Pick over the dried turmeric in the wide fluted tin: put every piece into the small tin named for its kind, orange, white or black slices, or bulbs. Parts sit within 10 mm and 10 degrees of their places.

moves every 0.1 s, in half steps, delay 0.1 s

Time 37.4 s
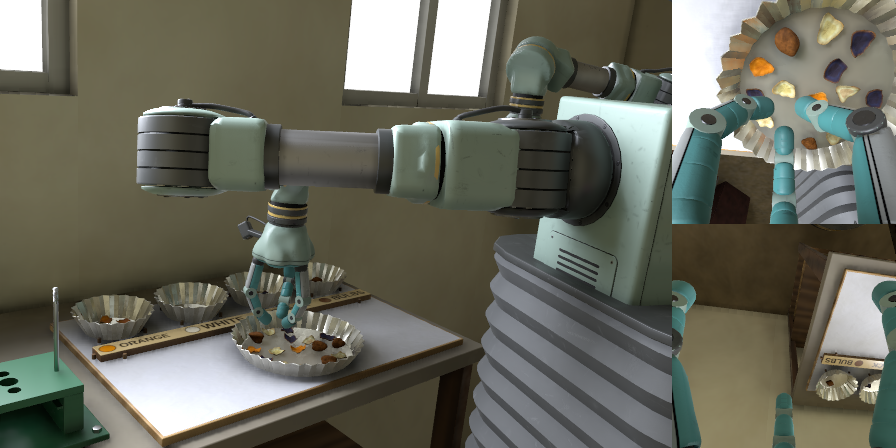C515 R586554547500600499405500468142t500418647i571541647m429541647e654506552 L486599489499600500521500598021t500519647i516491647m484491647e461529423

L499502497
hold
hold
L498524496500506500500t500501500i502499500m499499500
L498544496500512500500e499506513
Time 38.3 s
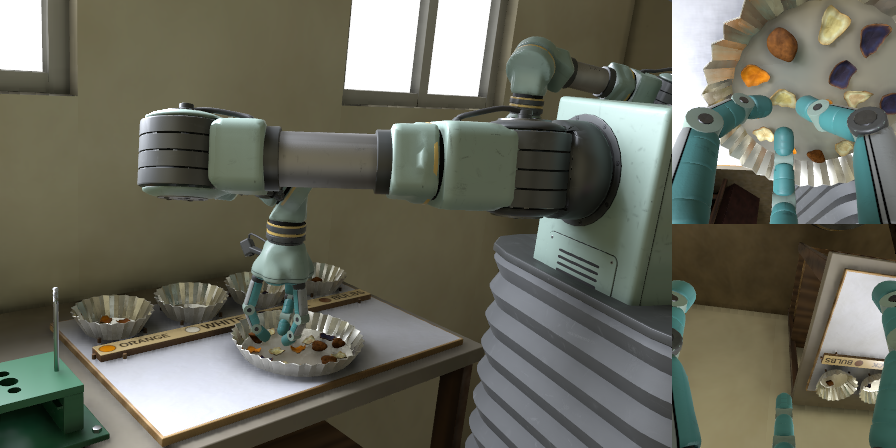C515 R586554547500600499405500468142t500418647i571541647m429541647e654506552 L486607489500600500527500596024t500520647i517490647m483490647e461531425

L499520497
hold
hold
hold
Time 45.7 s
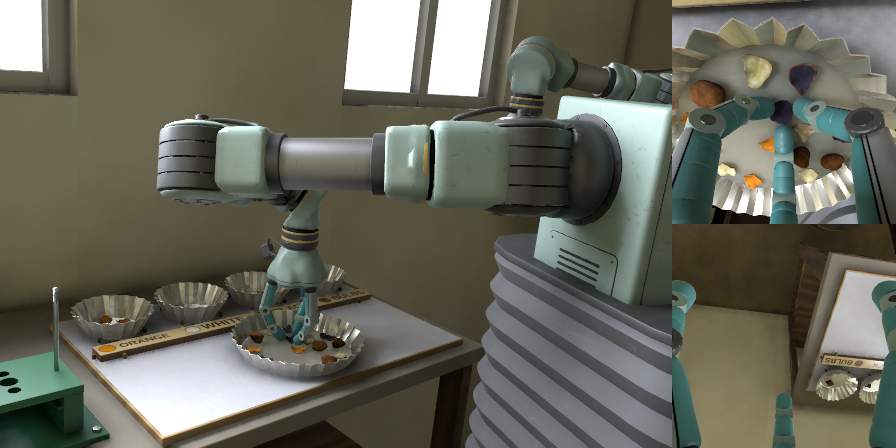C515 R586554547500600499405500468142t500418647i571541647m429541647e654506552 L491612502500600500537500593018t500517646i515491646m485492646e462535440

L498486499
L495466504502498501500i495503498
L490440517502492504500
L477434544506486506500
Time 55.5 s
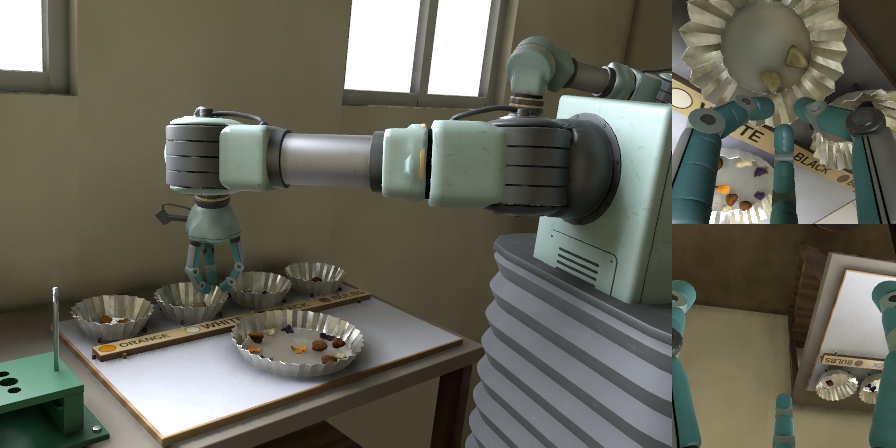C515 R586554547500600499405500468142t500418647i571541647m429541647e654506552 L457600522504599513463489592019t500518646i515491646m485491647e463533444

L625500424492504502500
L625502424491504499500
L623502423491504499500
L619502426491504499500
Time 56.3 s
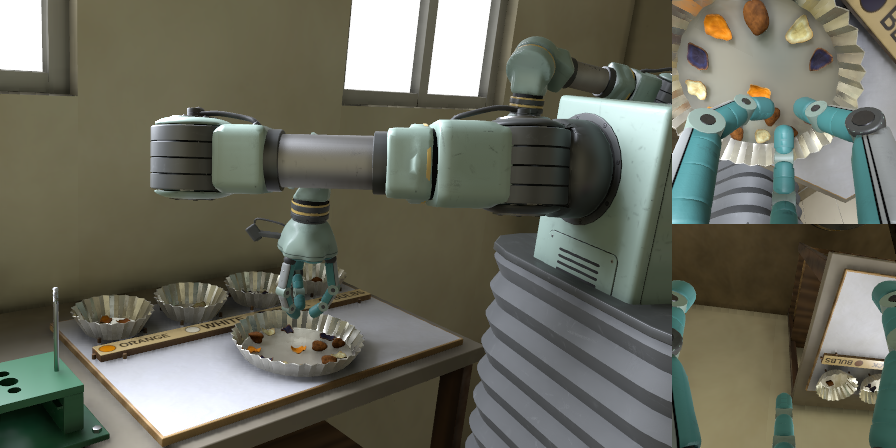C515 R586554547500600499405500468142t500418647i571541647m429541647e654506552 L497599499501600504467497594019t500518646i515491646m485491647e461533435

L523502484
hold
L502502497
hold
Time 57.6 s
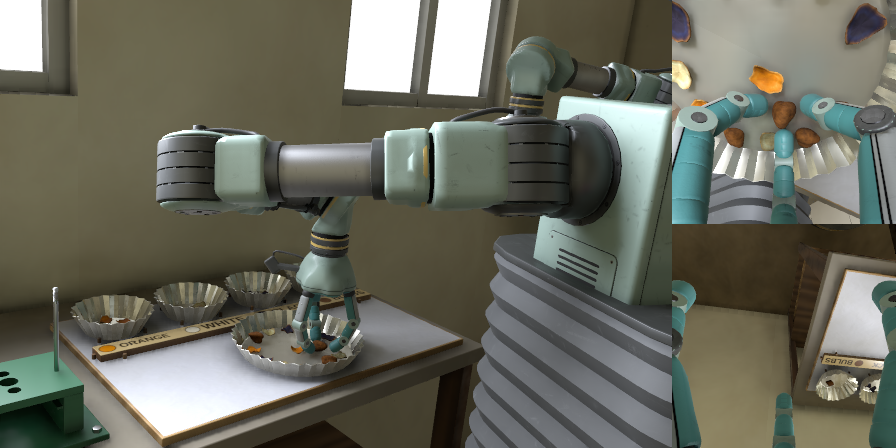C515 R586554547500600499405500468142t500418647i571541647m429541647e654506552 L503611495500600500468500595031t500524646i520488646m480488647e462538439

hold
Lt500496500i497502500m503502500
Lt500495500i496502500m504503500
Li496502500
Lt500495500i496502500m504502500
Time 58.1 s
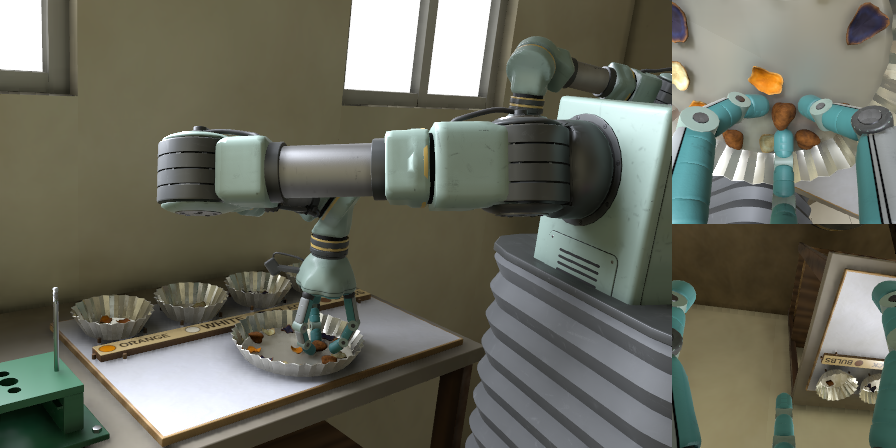C515 R586554547500600499405500468142t500418647i571541647m429541647e654506552 L503612495500600500468500595026t500521646i519489646m482489646e462538439

Lt500495500i496502500m504502500
Li496502500m504502500
Lt500499499i498502499m502502499
Lt500496497i494504496m506504496
L498504496t500494497i493505496m507505496
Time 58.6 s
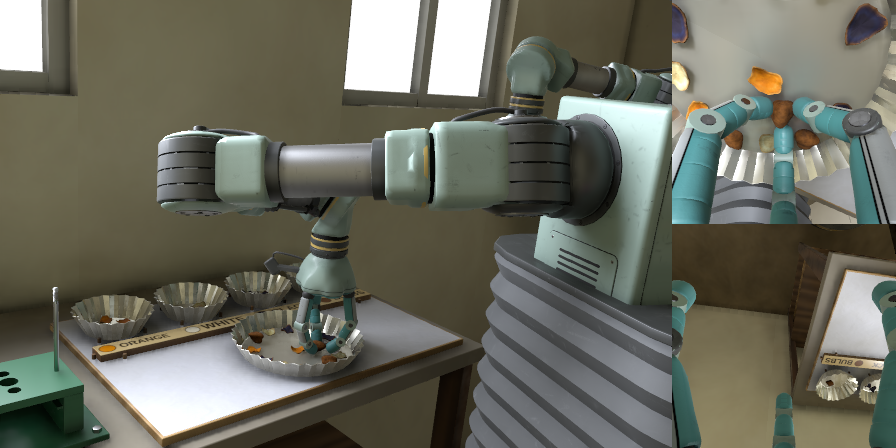C515 R586554547500600499405500468142t500418647i571541647m429541647e654506552 L503611495500600500468500595019t500517647i516490647m485491647e462538439

L499492497m507504497
L499478497500498500500t500495498i494504497
L498456508502486501500
L496440523502470501500
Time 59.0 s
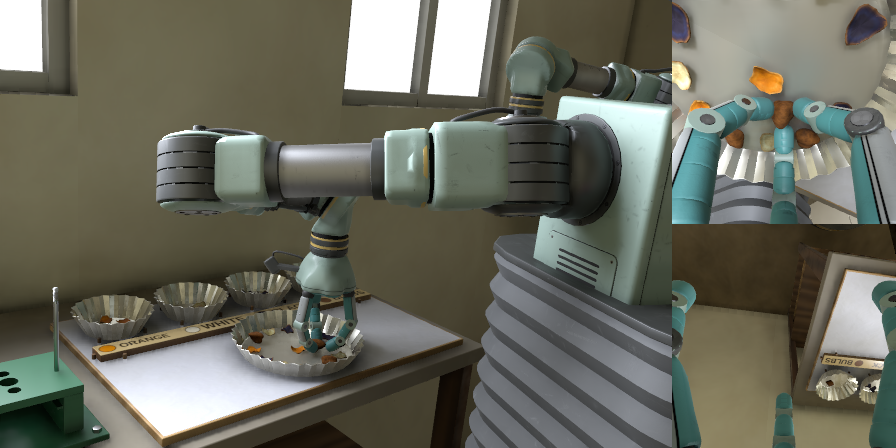C515 R586554547500600499405500468142t500418647i571541647m429541647e654506552 L503610495500600500468500595018t500517646i515491646m485492646e462537438

L493440556505458503500
L492452586505454503500
L490472610505452503500
L490488621505452503500
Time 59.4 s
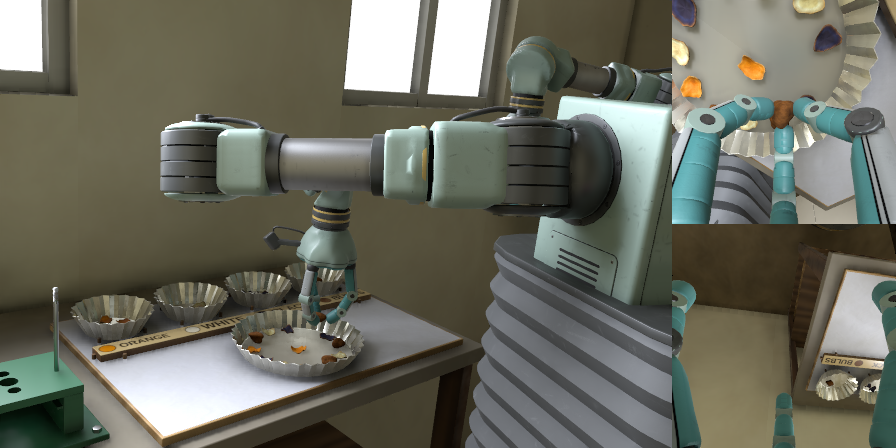C515 R586554547500600499405500468142t500418647i571541647m429541647e654506552 L502601503498600502450497586018t500517646i515491646m486492646e463535443

L488498625507452504500
L488502625507452504500
L488502625507454504500
L488502625508454502500
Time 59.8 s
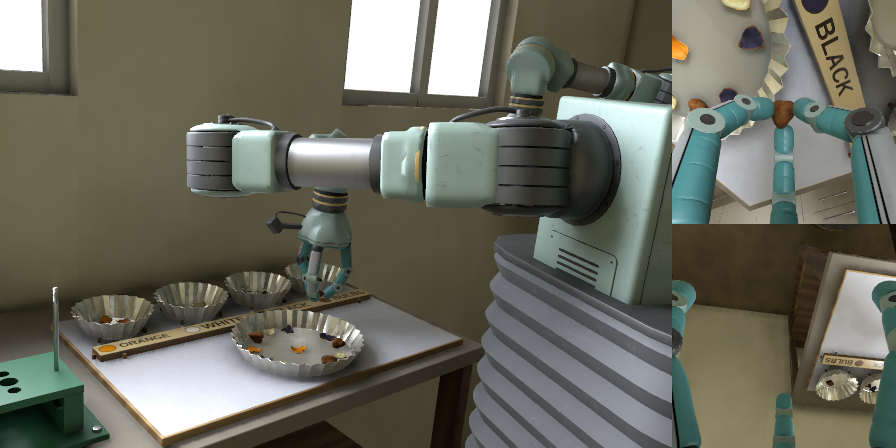C515 R586554547500600499405500468142t500418647i571541647m429541647e654506552 L500599524496600504428494569018t500517646i515491646m486492646e467536460

L488502625510454503500
L488502625510452503500
L488502625510452503500
L488504625511452502500
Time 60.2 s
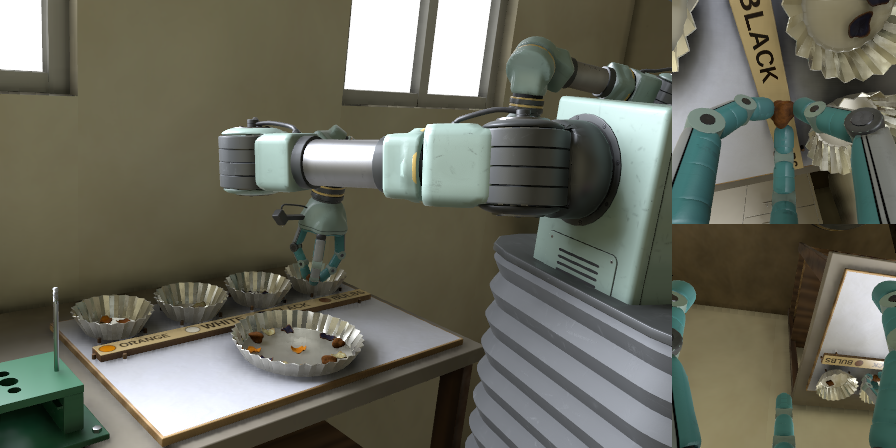C515 R586554547500600499405500468142t500418647i571541647m429541647e654506552 L498599545493600506412490547018t500517646i515491646m486492646e475538476

L489514619511454502500
L489528607511454502500
L492548578511454502500
L494558550512456500500
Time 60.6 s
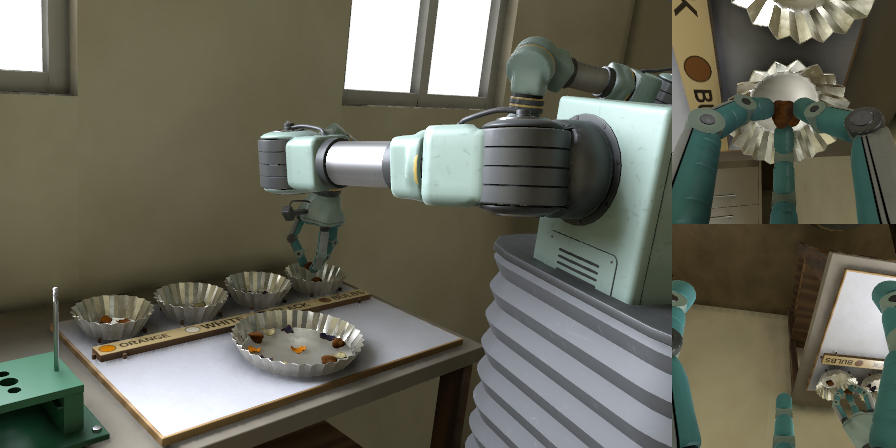C515 R586554547500600499405500468142t500418647i571541647m429541647e654506552 L496601566490599509403488520018t500517646i515491646m486492646e488540491

L495556520509468501500
L497542505
L498524499
L499512497
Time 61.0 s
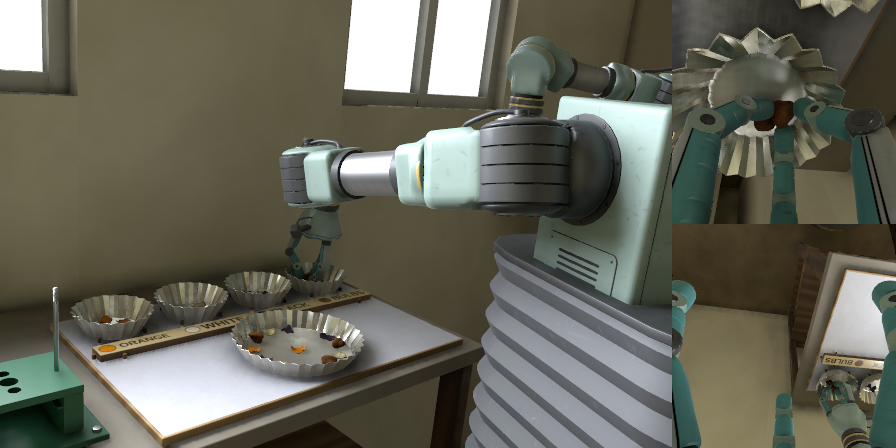C515 R586554547500600499405500468142t500418647i571541647m429541647e654506552 L495610573488599511401488499018t500517646i515491646m486492646e494545496

L499506497502500501500
hold
hold
hold
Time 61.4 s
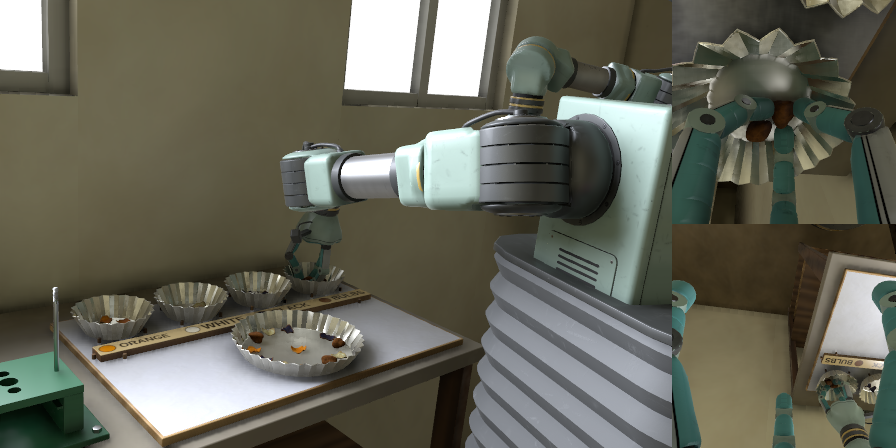C515 R586554547500600499405500468142t500418647i571541647m429541647e654506552 L495611573487598512401487499018t500517646i515491646m486492646e495546496

L500500496m506504497
Lt500497499i497502499m503502499
L501500494t500501500i501500500m500499500
L500494496t500502500i501499500m499499500
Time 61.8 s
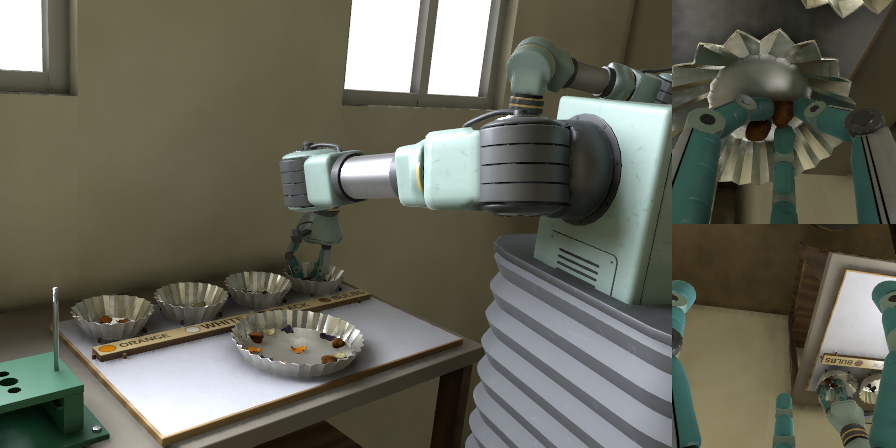C515 R586554547500600499405500468142t500418647i571541647m429541647e654506552 L495611573487598512401487499018t500517646i515491646m485492646e494546496

L500486496t500503500i502499500m498499500
L500474496
L501464491t500501500
L499452469497508498500t500501500m498499500
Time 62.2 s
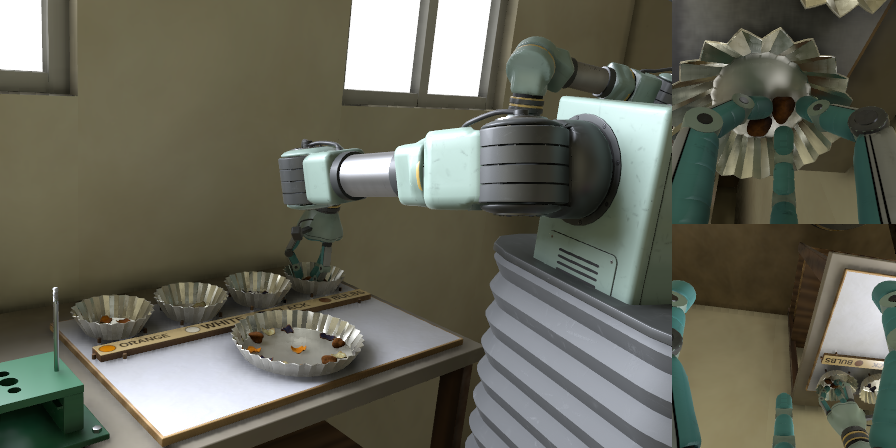C515 R586554547500600499405500468142t500418647i571541647m429541647e654506552 L495609573487598512401487499023t500520647i517490646m484491646e494545495

L497446441495518497500
L496454403493524496500
L497474373492528498500i501499500
L497490357490528497500
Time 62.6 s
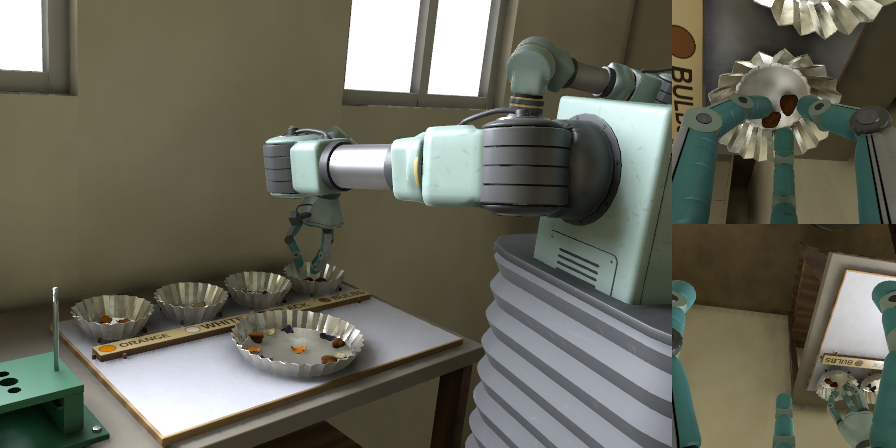C515 R586554547500600499405500468142t500418647i571541647m429541647e654506552 L495601565489599511401488507025t500521647i517490646m482490647e486540489

L498498351490528497500
L497502350491528495500
L497502350491526495500
L497504350491526495500
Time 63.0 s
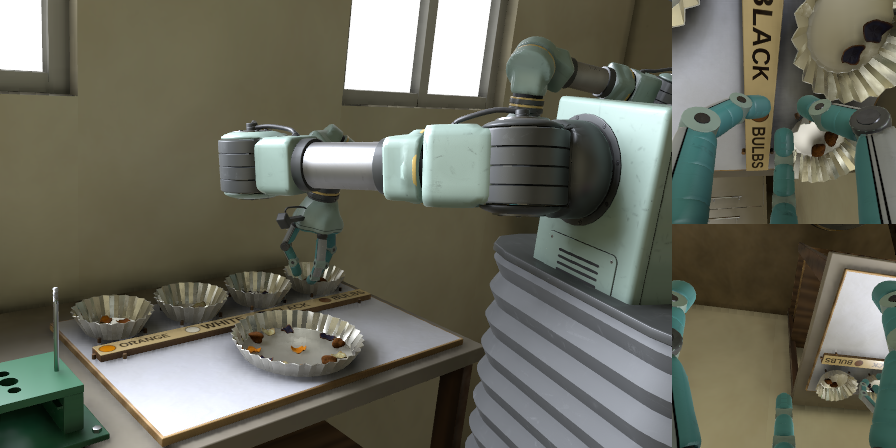C515 R586554547500600499405500468142t500418647i571541647m429541647e654506552 L495599541492599508403490523026t500521647i518489646m482490647e473539471

L498504351491528495500
L498504351493528496500
L498502356494528494500
L497502369494528494500
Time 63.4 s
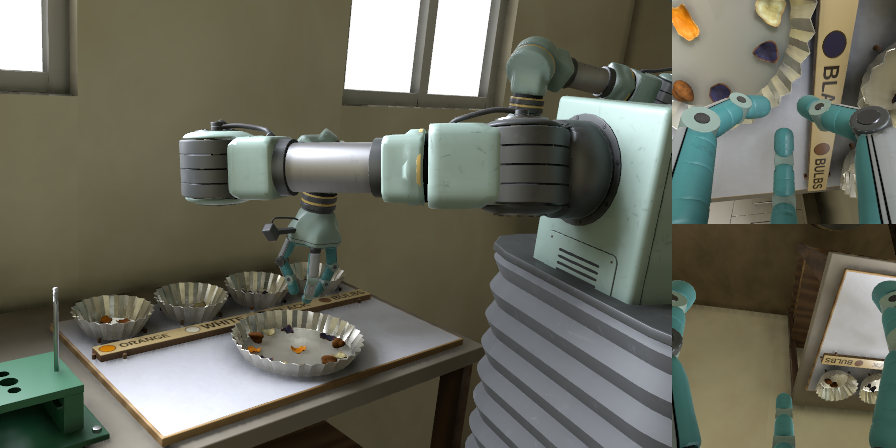C515 R586554547500600499405500468142t500418647i571541647m429541647e654506552 L495599517495600505408493539026t500521647i518489646m482490647e465537451

L497502390492528493500
L499502418492528493500
L498502443494526494500
L498502467496518495500
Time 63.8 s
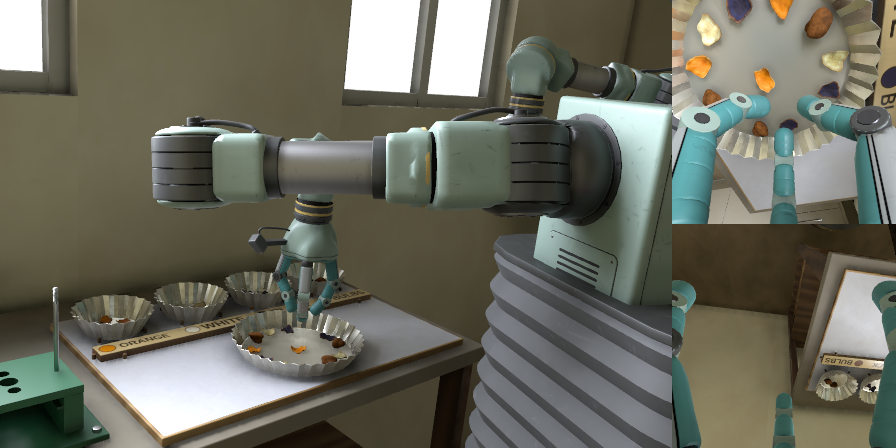C515 R586554547500600499405500468142t500418647i571541647m429541647e654506552 L495599497499600502415498553026t500521647i518489646m482490647e461535434

hold
hold
hold
hold
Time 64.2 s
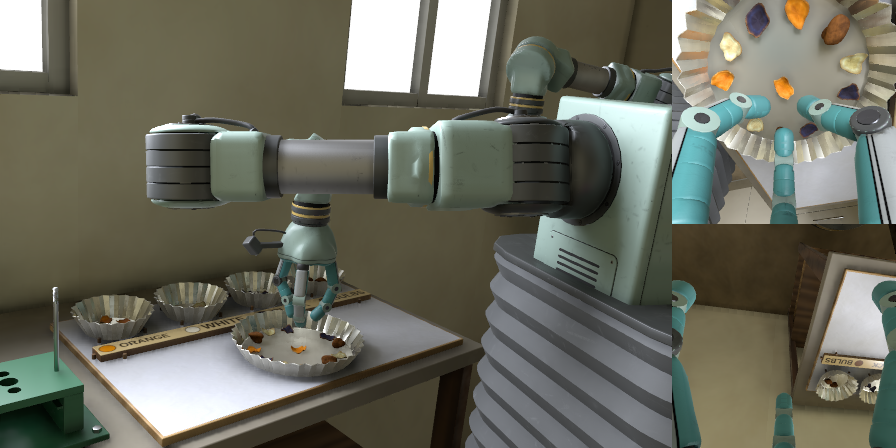C515 R586554547500600499405500468142t500418647i571541647m429541647e654506552 L495599493501600500420501560026t500521647i518489646m482490647e461534431

L499522497t500502500i502499500m498499500
L499544497
L499564497
L499566497
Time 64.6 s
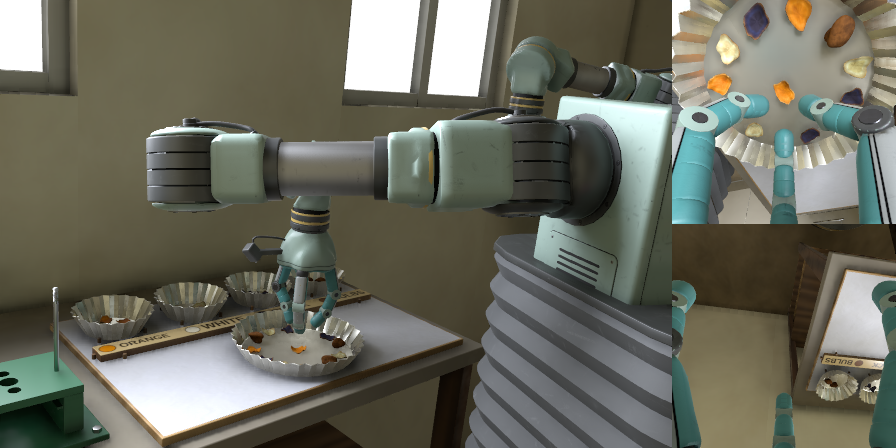C515 R586554547500600499405500468142t500418647i571541647m429541647e654506552 L495604493501600500420501560030t500523647i520488646m480489647e461536431

L498554499
L499538497
L499522497
L499510497
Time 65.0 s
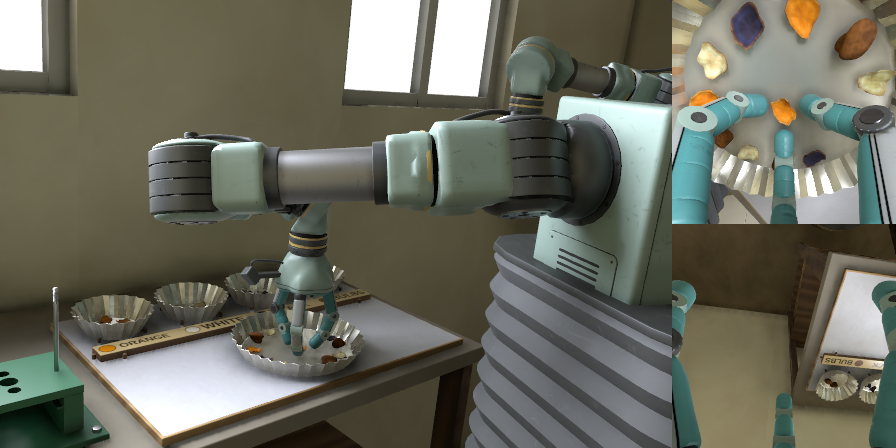C515 R586554547500600499405500468142t500418647i571541647m429541647e654506552 L495611493501600500420501560030t500523647i520488646m480489647e462539432

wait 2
Lt500496500i497502500m503502500
Lm504502500
Lt500496500i497502500
Lt500496500i496502500m504502500
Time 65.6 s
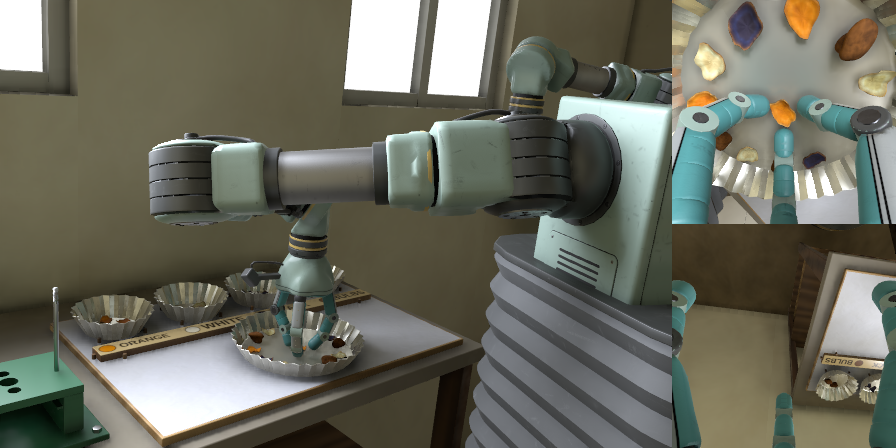C515 R586554547500600499405500468142t500418647i571541647m429541647e654506552 L495612493500600500420500560026t500520646i519489646m482489646e462539432

Lt500496500m504502500
Lt500496500i497502500m504502500
Lt500496500i496502500m504503500
Lt500499499i498501499m502502499
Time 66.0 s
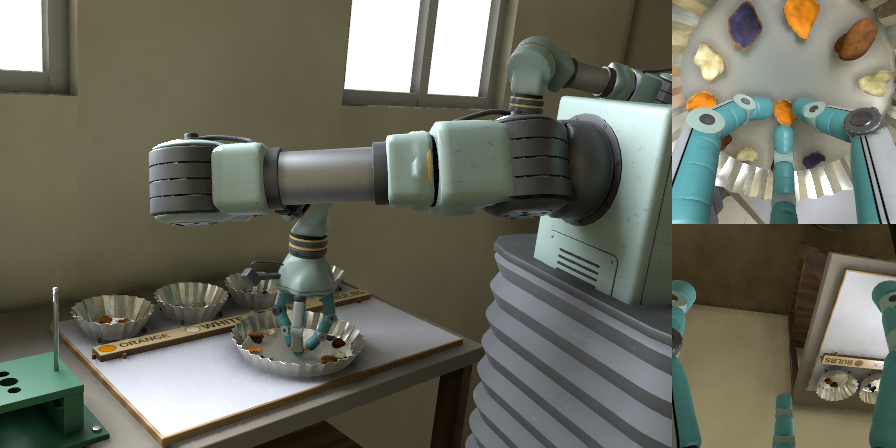C515 R586554547500600499405500468142t500418647i571541647m429541647e654506552 L495612493500600500420500560018t500516647i516491646m486491647e462539432

Lt500496498i495503497m505504497
Lt500495497i495504497
L499502497t500494498m505504497
L499490497
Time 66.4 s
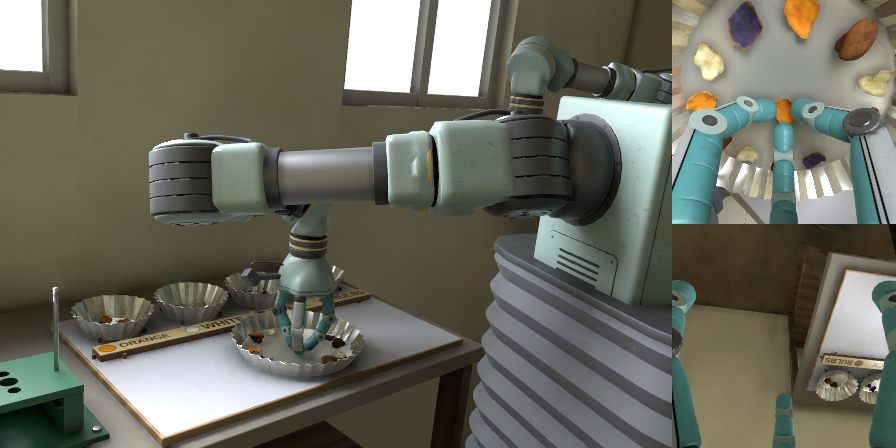C515 R586554547500600499405500468142t500418647i571541647m429541647e654506552 L495612493500600500420500560013t500515646i513492645m488493646e462539432

L495474497499500502500i495504498m505504498
L480450498498498503500
L458432501497496505500
L420438502499494506500
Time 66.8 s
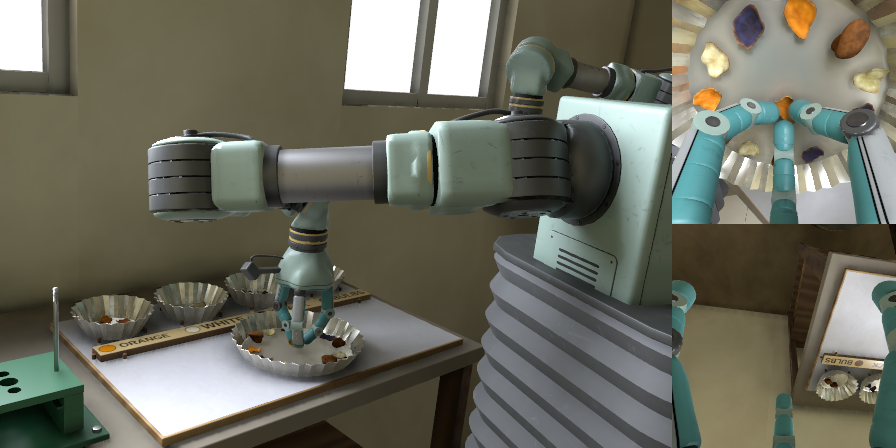C515 R586554547500600499405500468142t500418647i571541647m429541647e654506552 L494608493500600499420500560008t500513646i510493645m491495645e462538431

L387458504499492506500
L364482504497492505500
L355494506496494507500
L355500506496494507500e499488506
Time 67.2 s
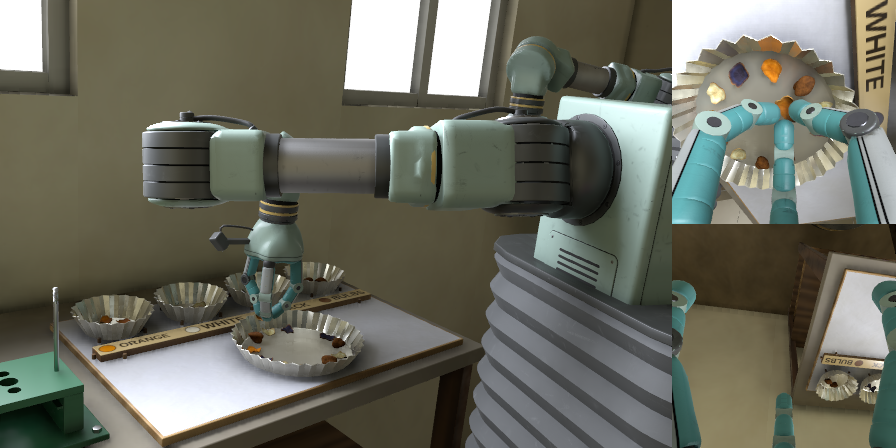C515 R586554547500600499405500468142t500418647i571541647m429541647e654506552 L478599494496600498417498556007t500513646i509493645m491495645e461533427

L355502506498494508500
L355502506499494509500
L354502505499494509500
L355502506498494508500
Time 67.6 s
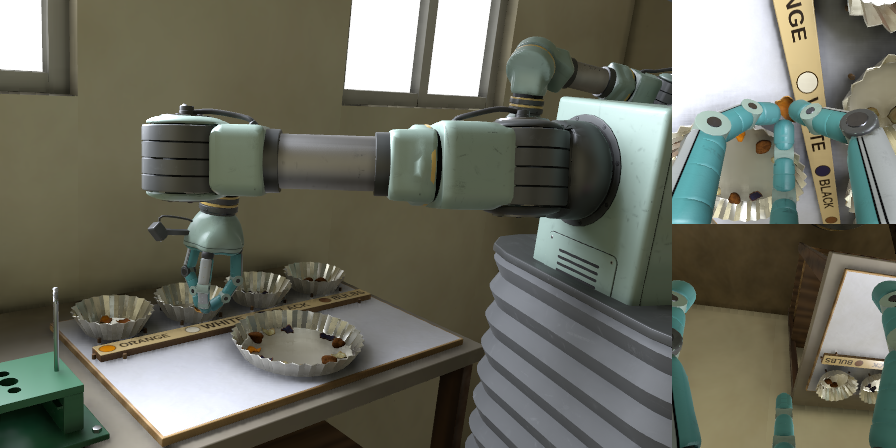C515 R586554547500600499405500468142t500418647i571541647m429541647e654506552 L454599496493600496416496553007t500513646i509493645m491495645e461531427

L355504506498492508500
L357510507498492508500
L364522507497494510500
L391542504498494511500
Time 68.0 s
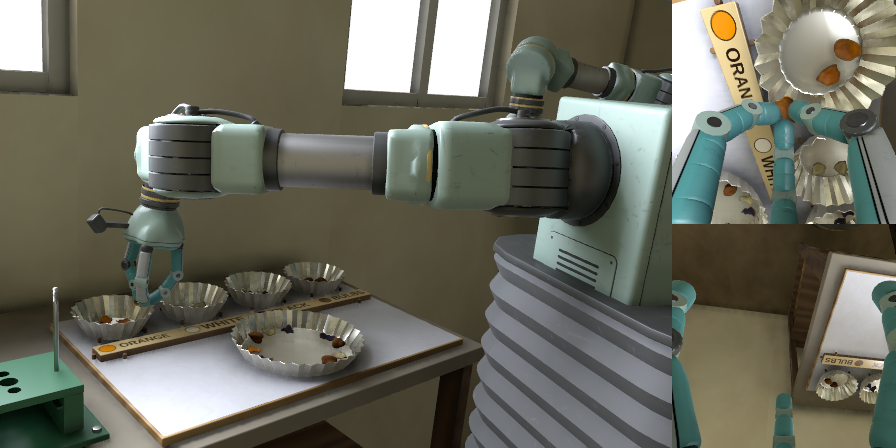C515 R586554547500600499405500468142t500418647i571541647m429541647e655506552 L429599497490599494414494550007t500513646i509493644m491495645e461532435

L425560503498494511500
L459562499
L482552499
L495532497
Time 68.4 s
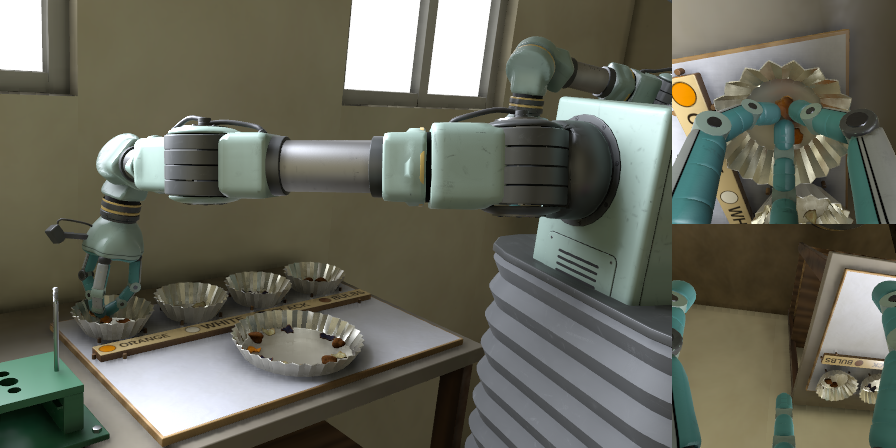C515 R586554547500600499405500468142t500418647i571541647m429541647e655506552 L414607498485599492412490547007t500513646i509493644m491495645e463536445

hold
hold
hold
Lm502501498
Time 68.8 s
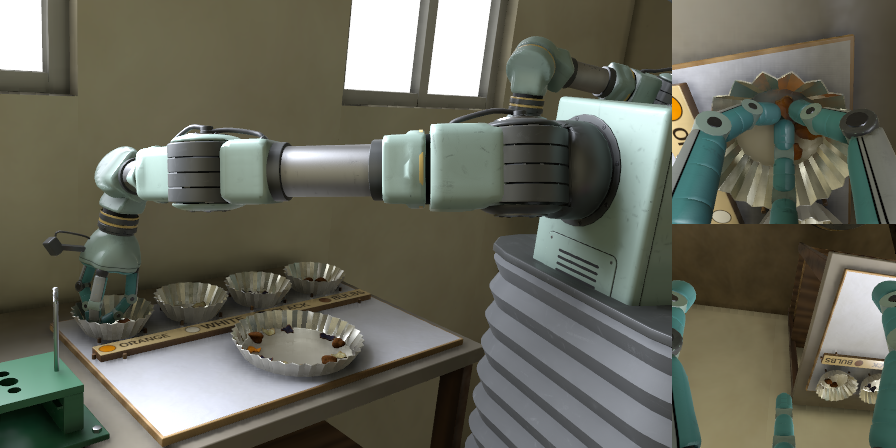C515 R586554547500600499405500468142t500418647i571541647m429541647e655506552 L413611498484598493412489547007t500513646i509493644m491495644e464538446

hold
L501502498t500499499i501501500m499499500
L503496499t500503500i505499501m495497502
L503484499t500505501i507498502m493496503
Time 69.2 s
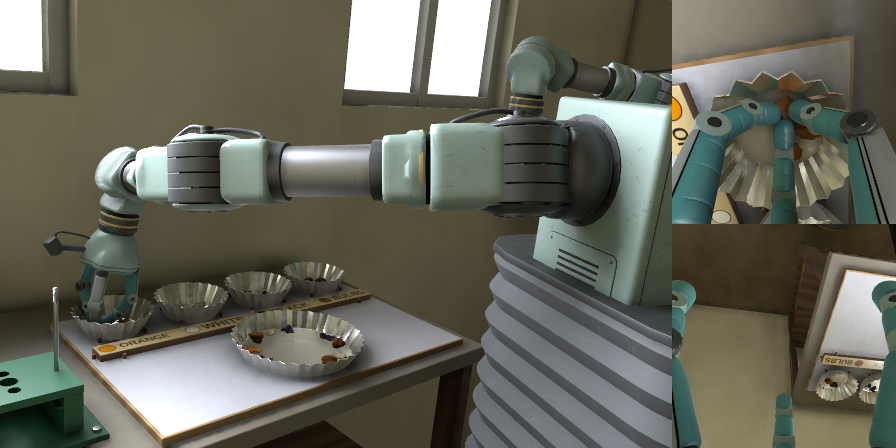C515 R586554547500600499405500468142t500418647i571541647m429541647e655506552 L413611498484598493412489547007t500513646i509493644m492495644e463538446

L508468498i506497502
L522450494500504496500m496498501
L548442489500506493500
L582452483500508493500
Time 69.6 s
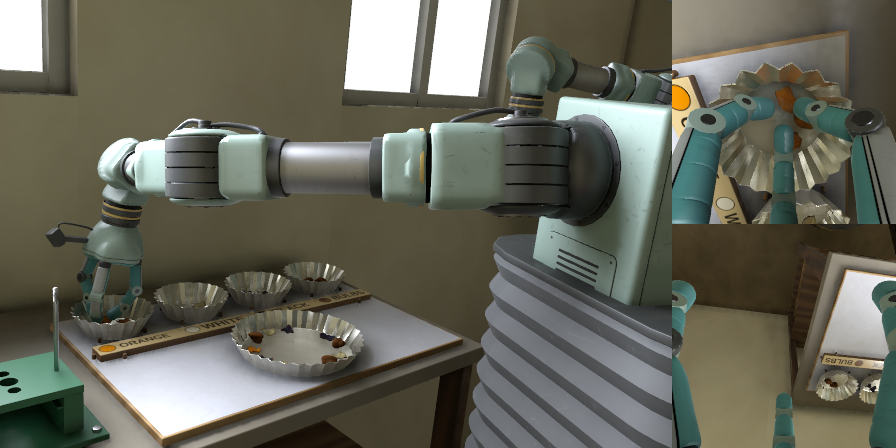C515 R586554547500600499405500468142t500418647i571541647m429541647e655506552 L416605498485599493413490548020t500518647i516491646m485491646e462534442

L610470478500508493500
L626488474500508493500
L632496472501508491500
L633502473501508491500
